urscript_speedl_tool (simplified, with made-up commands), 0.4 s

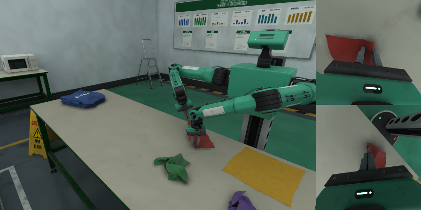R 214 565 1173, 31 95 5, 94 -32 11, 2. L 234 645 959, 1 100 1, -100 1 1, 23. Base. Camera 1459, 0 37 93, 100 0 0

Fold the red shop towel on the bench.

right: speedl(in_tool([0.000, 0.000, 0.000, 0.00, 0.00, 0.00]), a=5)
right: rq_move(255)
left: speedl(in_tool([-0.001, -0.015, 0.000, 0.01, 0.00, 0.00]), a=5)
left: rq_move(222)
set_base([0.000, 0.000, 0.000])
